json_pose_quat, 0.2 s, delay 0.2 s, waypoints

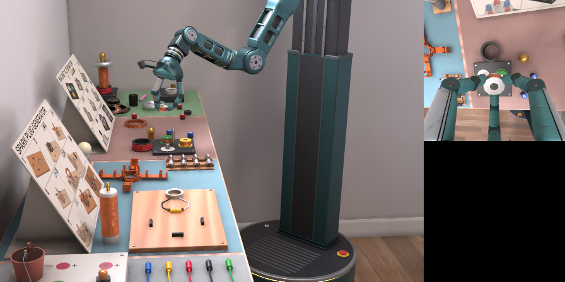R 586 -162 944, 21 -7 -97, -96 -21 -20, 33, tips 0 -25 151, 21 12 151, -21 12 151. Base. Camera 1952 1246 1470, -72 -62 -31, -66 75 1
{"arm": {"position": [0.586, -0.162, 0.944], "rotation": [0.042, -0.770, 0.628, -0.105], "gripper": 0.033, "thumb": [0.000, -0.025, 0.151], "index": [0.021, 0.012, 0.151], "middle": [-0.021, 0.012, 0.151]}, "base": [0.000, 0.000, 0.000]}

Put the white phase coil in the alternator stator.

{"arm": {"position": [0.612, -0.113, 0.891], "rotation": [0.006, -0.800, 0.600, -0.004], "gripper": 0.018, "thumb": [0.000, -0.015, 0.147], "index": [0.009, 0.005, 0.145], "middle": [-0.009, 0.005, 0.145]}, "base": [0.000, 0.000, -0.001]}
